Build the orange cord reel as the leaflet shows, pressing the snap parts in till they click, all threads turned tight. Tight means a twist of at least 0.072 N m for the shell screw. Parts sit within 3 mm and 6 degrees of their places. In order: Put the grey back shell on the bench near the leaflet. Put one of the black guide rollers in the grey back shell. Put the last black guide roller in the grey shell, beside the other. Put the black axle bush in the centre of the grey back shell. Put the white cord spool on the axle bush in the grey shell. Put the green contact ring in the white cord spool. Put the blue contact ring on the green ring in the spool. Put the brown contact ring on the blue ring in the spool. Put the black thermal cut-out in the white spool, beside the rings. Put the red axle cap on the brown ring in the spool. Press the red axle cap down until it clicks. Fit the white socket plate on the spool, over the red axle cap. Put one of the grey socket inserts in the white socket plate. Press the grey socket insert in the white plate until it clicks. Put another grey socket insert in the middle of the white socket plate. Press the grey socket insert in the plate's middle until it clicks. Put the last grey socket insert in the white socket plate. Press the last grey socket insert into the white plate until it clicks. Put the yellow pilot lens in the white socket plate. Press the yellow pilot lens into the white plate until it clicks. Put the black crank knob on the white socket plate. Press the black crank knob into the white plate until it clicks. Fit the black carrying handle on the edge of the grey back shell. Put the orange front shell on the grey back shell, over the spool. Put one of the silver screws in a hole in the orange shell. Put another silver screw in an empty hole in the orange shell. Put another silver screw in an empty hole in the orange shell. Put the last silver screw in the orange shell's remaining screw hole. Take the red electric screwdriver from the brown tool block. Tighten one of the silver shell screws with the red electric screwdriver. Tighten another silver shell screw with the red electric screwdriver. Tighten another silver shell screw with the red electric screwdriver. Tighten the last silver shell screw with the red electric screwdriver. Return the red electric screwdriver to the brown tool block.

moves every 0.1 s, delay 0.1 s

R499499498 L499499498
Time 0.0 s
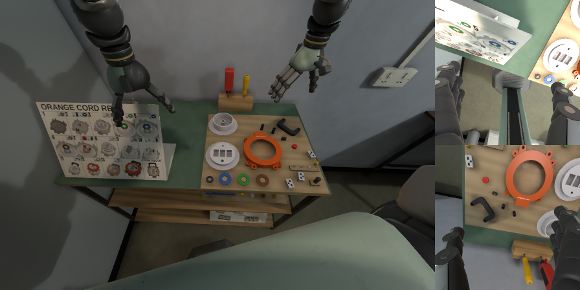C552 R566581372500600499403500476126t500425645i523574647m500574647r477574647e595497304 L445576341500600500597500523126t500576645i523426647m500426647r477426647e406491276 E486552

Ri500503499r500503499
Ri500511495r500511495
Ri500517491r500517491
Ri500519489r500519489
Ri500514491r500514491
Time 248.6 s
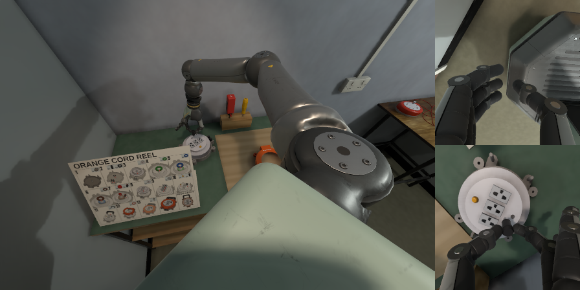C552 R465652393490599487405494532013t500484644i523584643m500515647r477578645e532556363 L436774191500600500571500571013t500517645i523485647m500485647r477485647e416629185 E454552

R495505501
R499501500500501501500t500507497m500487495
hold
hold
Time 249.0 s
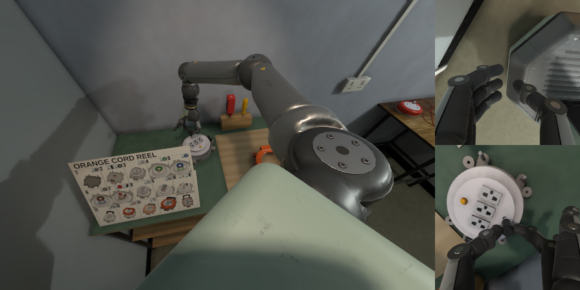C552 R463655394489599487406494533013t500484644i523584643m500515647r477578645e527558362 L436774191500600500571500571013t500517645i523485647m500485647r477485647e416629185 E454552

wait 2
R501499498
hold
R501498498
hold
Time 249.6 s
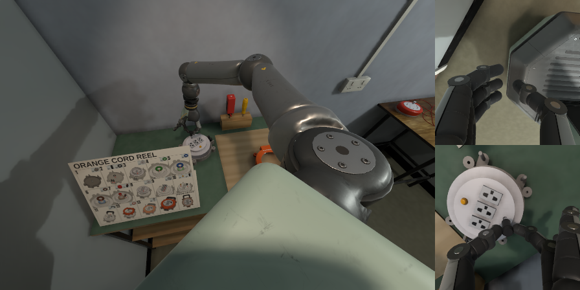C552 R463655394489599487406494533013t500484644i523584643m500515647r477578645e528558362 L436774191500600500571500571013t500517645i523485647m500485647r477485647e416629185 E454552

hold
hold
R501502499501499501500
R501504498501499502500
R502504498
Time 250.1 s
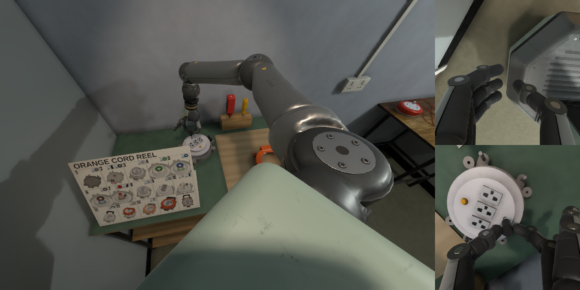C552 R463655394488599488406493532013t500484644i523584643m500515647r477578645e528558362 L436775191500600500571500571013t500517645i523485647m500485647r477485647e416629185 E454552

R501503499
R501502501
R501501501501500500500
R500501498505500499500
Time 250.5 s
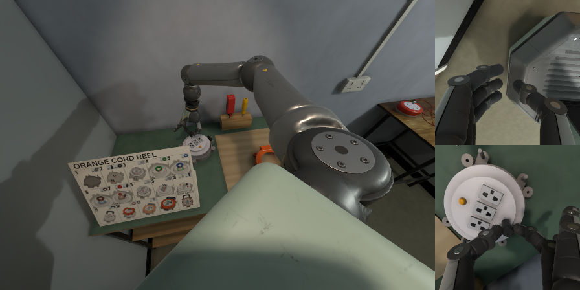C552 R463657394487598488406492532013t500484644i523584643m500515646r477578645e529559362 L436774191500600500571500571013t500517645i523485647m500485647r477485647e416629186 E454552

R499501495509500497500
R499502493510500497500
R499503493509500497500
hold
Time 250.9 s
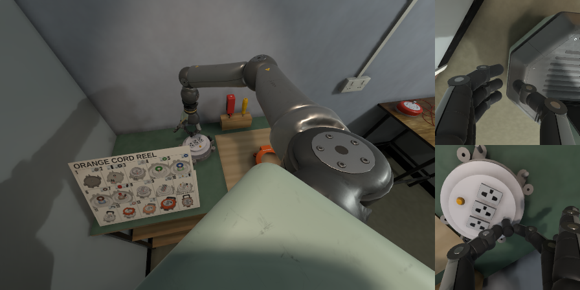C552 R463657394490599498405491531013t500484644i523584643m500515646r477578645e531558363 L436775191500600500571500571013t500517645i523485647m500485647r477485647e416629186 E454552

hold
hold
R502499499
R502497498
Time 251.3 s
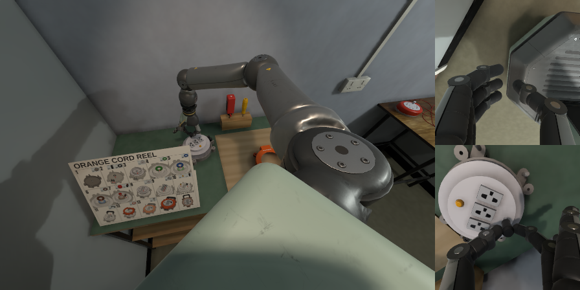C552 R462657393491600503405491531012t500484643i523584643m500515646r477578645e532558363 L436775191500600500571500571013t500517645i523485647m500485647r477485647e416629186 E454552

hold
hold
hold
R501498500496500503500
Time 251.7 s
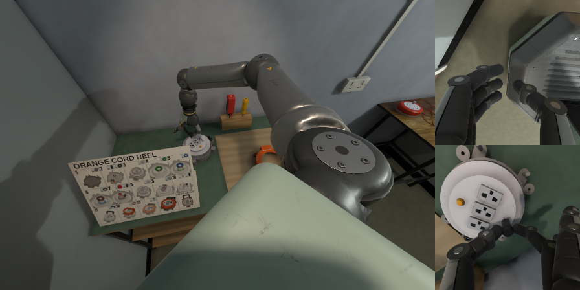C552 R463656392492600503405491531013t500484644i523584643m500515646r477578645e532558363 L436774191500600500571500571013t500517645i523485647m500485647r477485647e416629186 E454552

R501497502493500505500
R502497503493500505500
R502497502495500504500
R502497501
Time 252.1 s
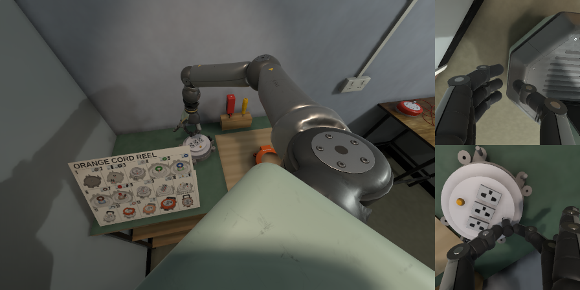C552 R463656393486599495406489531013t500484644i523585643m500515646r477578645e533558363 L436774191500600500571500571013t500517645i523485647m500485647r477485647e416629185 E454552

hold
hold
hold
R500500499499500500500
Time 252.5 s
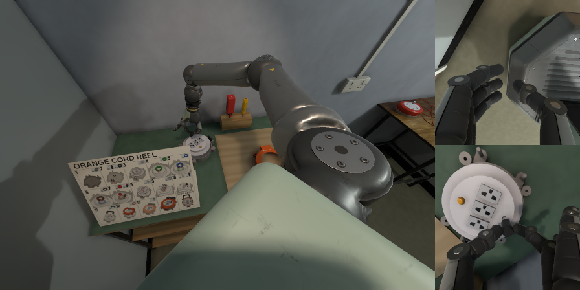C552 R463655394485599493406488532013t500484644i523585643m500515646r477578645e534558363 L436774191500600500571500571013t500517645i523485647m500485647r477485647e416629186 E454552

R500502498
R500503498499500500500
R501502499
R501502500
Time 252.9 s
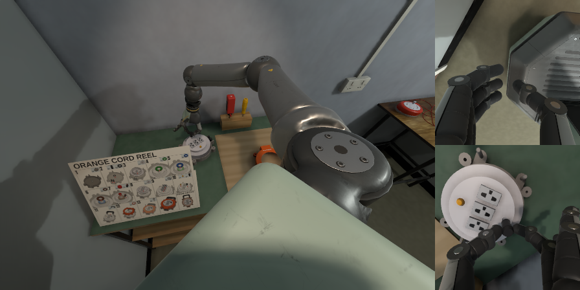C552 R463656394485598491406488532013t500484644i523585643m500515646r477578645e533559362 L436774191500600500571500571013t500517645i523485647m500485647r477485647e416629185 E454552

R502501501501500499500
R500500498505500498500
R499500495509500497500
R499501494510500497500
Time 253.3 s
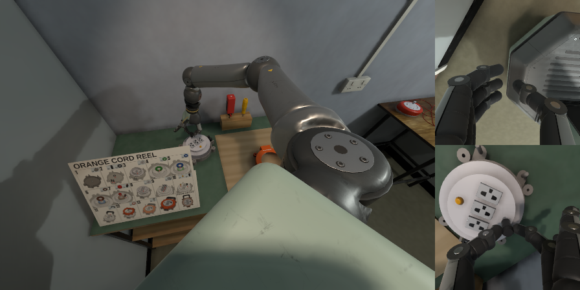C552 R463657394487599496406489531013t500484644i523585643m500515646r477578645e533559362 L436774191500600500571500571013t500517645i523485647m500485647r477485647e416629185 E454552

R499501494509500498500
R499500496
R500499498t500507498m500486494
R500499499500500499500
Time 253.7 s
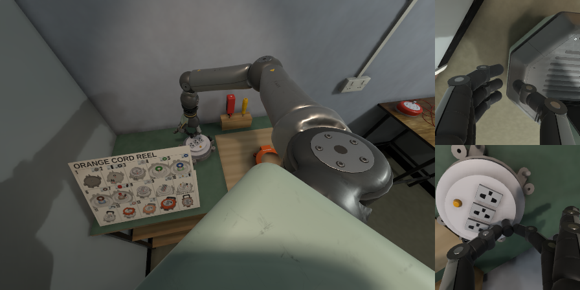C552 R463658392489599506405488530013t500484644i523585643m500515646r477578645e535559363 L436775191500600500571500571013t500517645i523485647m500485647r477485647e416629186 E454552

hold
hold
hold
R501499499500501499500
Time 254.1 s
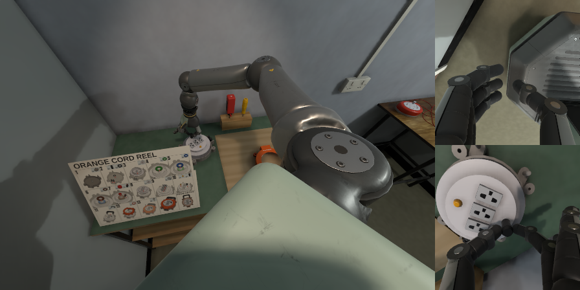C552 R463658392490599506405489530013t500483644i523585643m500514646r477578645e534559363 L436774191500600500571500571013t500517645i523485647m500485647r477485647e416629186 E454552

R500500500499501498500
R500501500
R500502499
R501502499
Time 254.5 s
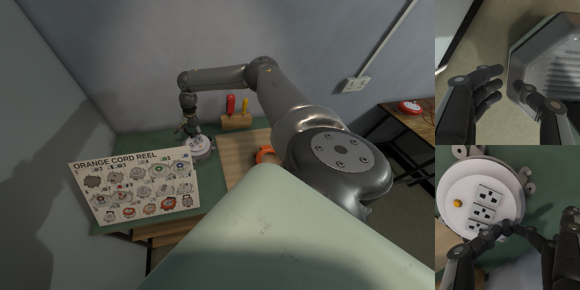C552 R463659393492600505405491531013t500483644i523585643m500514646r477578645e532559362 L436775191500600500571500571013t500517645i523485647m500485647r477485647e416629185 E454552

R501502499
Re497498500
hold
hold
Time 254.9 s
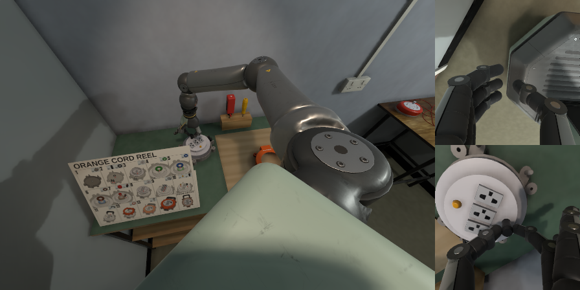C552 R463660393492600505405491531013t500483644i523585643m500514646r477578645e532559362 L436775191500600500571500571013t500517645i523485647m500485647r477485647e416629185 E454552

hold
Rt500504499i500502499m500494498
Rt500499500i500501500m500499500
Rm500501500
Rt500499500
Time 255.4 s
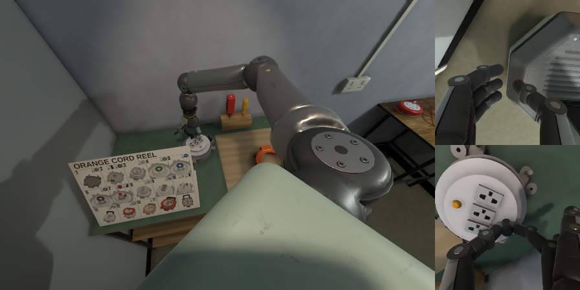C552 R463660393492600505405491531014t500483645i523585642m500515646r477578645e532559362 L436775191500600500571500571013t500517645i523485647m500485647r477485647e416629186 E454552

Rt500499500i500499500m500501500
Rt500499500i500500501m500501500r500502499
Rt500496500i500502499m500504500r500503499
hold
